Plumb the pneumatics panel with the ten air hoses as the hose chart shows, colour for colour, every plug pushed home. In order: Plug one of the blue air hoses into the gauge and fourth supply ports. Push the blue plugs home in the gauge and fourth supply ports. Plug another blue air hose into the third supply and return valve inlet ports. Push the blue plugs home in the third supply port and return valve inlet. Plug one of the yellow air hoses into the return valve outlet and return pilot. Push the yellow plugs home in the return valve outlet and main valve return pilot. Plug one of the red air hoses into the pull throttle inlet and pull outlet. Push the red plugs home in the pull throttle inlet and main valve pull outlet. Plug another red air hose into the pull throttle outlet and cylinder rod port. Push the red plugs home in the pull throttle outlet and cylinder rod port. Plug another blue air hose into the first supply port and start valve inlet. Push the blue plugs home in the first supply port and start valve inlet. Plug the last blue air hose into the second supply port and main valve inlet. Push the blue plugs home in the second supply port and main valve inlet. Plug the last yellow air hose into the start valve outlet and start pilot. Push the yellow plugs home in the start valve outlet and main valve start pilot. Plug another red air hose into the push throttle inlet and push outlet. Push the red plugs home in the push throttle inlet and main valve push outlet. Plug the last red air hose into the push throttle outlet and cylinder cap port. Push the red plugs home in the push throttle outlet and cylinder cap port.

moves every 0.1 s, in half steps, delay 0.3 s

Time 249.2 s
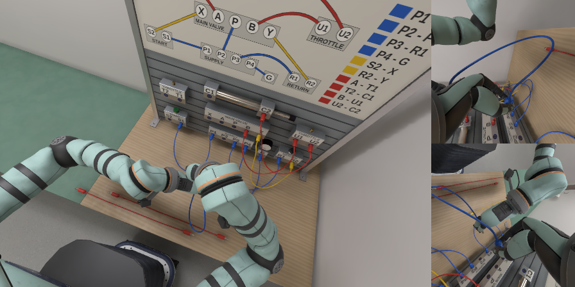C560 R511624303545577545411534531002t512531604i513552605m506538553e547638255 L505650305527581551406510533002t513471605i513449606m506463554e409640320

hold
hold
B500498500
B501487500
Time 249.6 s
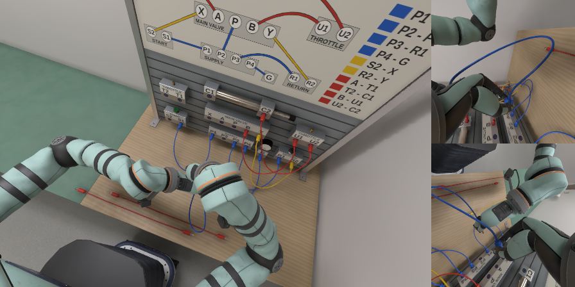C560 R511624303545577545411534532002t512530604i513552605m506538554e547638255 L505650305527581551406510533002t513471605i513449606m506463554e409640320

B502472500
B502459500
B502451499
B503448499
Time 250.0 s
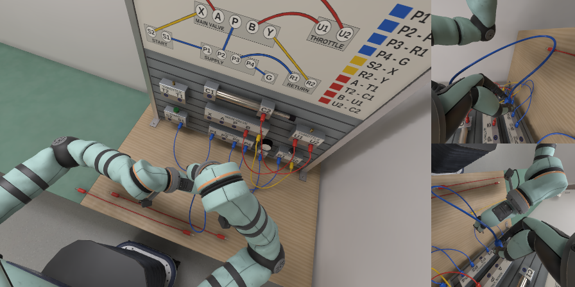C560 R517623302546577544412535531002t512530604i513552605m506538554e553638254 L511650303528581551406511533002t513471605i513449606m506463554e415640318

B503453500
B502463500
Lt499492498 B501477500
hold
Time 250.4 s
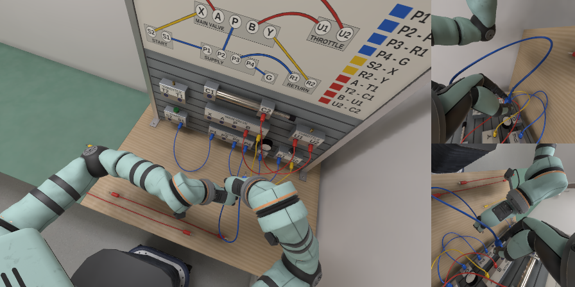C560 R541624294545577545411533532002t512530604i513552605m506538554e574638247 L535651296527582551406509533002t513471605i513449606m506463554e436640312

hold
hold
hold
hold
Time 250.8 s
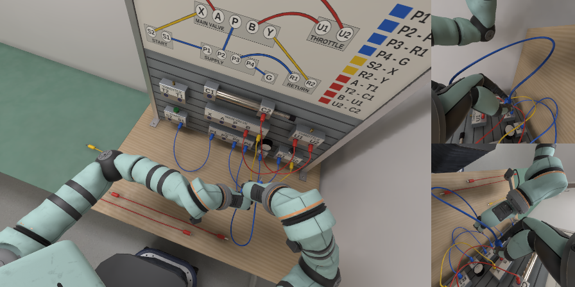C560 R542624294546577544412534532002t512530604i513552605m506538554e579638246 L537650296527581551406511533002t511471605i513449606m506463554e441640311

R506498496500500500500 Lt502492498
hold
hold
hold
